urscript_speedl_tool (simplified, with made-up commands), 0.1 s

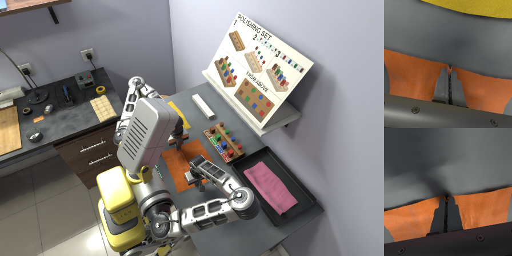R 17 1086 523, -2 100 5, -91 0 -42, 2. L -81 1086 736, 2 100 -4, 91 0 42, 2. Base. Camera 1881, 0 78 63, 100 1 0

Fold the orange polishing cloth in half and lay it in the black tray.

right: speedl(in_tool([-0.005, 0.002, -0.085, -0.03, -0.01, 0.00]), a=5)
right: rq_move(248)
left: speedl(in_tool([-0.003, -0.001, -0.084, 0.00, -0.03, 0.00]), a=5)
left: rq_move(248)
set_base([0.000, 0.000, 0.00])
